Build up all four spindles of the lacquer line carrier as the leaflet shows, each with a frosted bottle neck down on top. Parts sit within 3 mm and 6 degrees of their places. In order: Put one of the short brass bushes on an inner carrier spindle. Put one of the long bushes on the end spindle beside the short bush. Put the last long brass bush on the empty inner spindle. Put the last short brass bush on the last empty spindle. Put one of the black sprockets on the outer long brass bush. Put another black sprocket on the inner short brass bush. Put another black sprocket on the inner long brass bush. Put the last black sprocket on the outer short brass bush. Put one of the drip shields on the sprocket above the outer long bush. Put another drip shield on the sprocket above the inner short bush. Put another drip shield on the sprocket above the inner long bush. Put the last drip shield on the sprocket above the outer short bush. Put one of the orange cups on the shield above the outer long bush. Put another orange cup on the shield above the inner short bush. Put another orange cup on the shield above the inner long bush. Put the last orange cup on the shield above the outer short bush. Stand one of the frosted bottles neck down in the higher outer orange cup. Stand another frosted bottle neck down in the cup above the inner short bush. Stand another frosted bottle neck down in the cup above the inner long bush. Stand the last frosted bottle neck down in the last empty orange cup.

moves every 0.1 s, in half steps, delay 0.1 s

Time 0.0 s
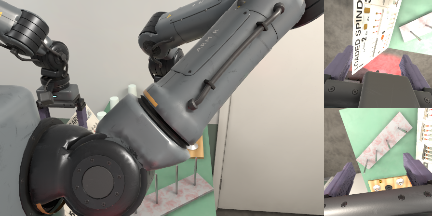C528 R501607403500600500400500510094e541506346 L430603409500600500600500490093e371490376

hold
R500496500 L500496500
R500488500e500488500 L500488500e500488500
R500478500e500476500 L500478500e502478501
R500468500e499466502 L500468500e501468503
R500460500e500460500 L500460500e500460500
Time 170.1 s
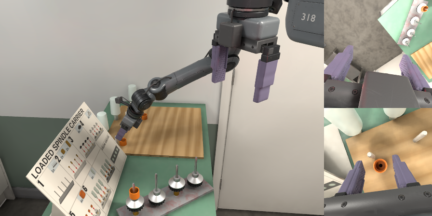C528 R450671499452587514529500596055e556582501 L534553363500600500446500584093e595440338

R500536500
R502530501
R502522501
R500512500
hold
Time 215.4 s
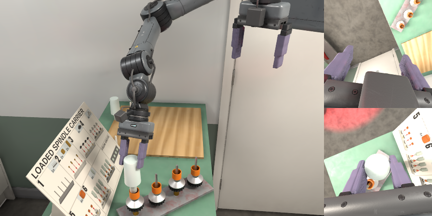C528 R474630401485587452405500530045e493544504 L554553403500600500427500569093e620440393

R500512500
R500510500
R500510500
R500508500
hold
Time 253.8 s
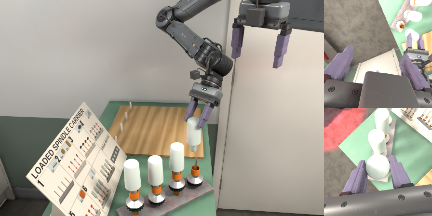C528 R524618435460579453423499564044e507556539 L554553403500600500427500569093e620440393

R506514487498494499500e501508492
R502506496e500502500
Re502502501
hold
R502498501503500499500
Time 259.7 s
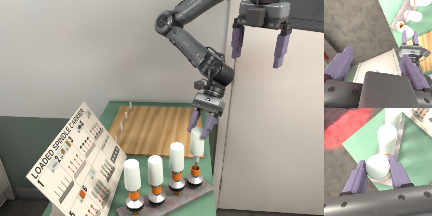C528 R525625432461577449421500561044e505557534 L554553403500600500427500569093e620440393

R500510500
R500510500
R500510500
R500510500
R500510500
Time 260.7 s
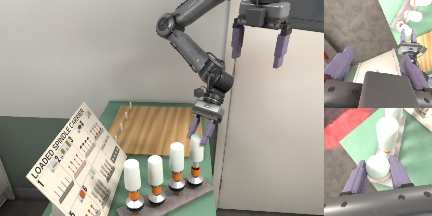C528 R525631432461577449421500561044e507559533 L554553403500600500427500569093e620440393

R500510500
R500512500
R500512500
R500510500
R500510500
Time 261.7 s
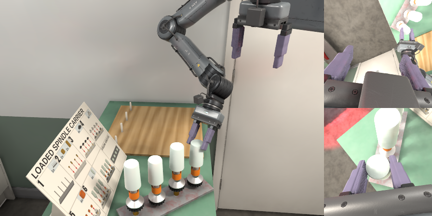C528 R525636432461577449421500561044e508561532 L554553403500600500427500569093e620440393

R499500502500500500519
hold
hold
hold
hold
hold
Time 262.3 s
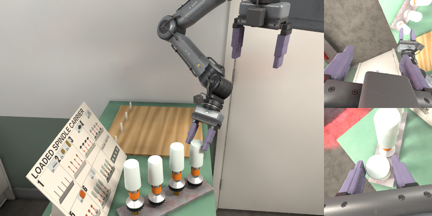C528 R525636432461577449421500561063e508561532 L554553403500600500427500569093e620440393

hold
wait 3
R509484510500500500531
R517464521
R520442524
R517424521
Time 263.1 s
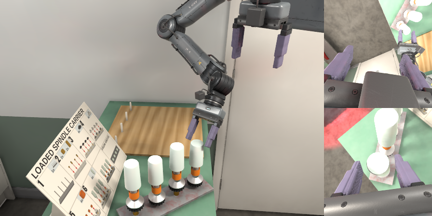C528 R528629436461577449421500561077e507559534 L554553403500600500427500569093e620440393

R510416513
R503416503
R498430499
R498452499e481486470
R498476499e484490471
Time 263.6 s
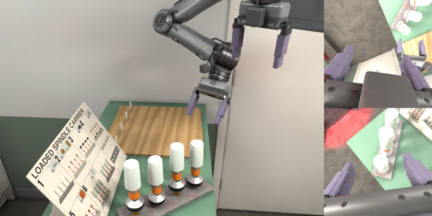C528 R530609438461577449421500561094e502554531 L554553403500600500427500569093e620440393

hold
hold
hold
hold
hold
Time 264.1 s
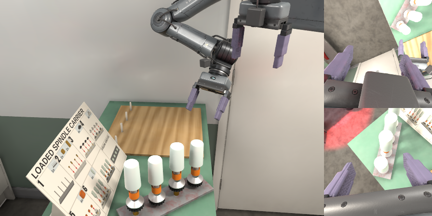C528 R530608438461577449421500561094e501553530 L554553403500600500427500569093e620440393

hold
hold
hold
hold
hold
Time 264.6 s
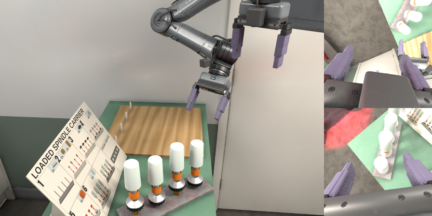C528 R529608437461577449421500561094e501553530 L554553403500600500427500569093e620440393

done
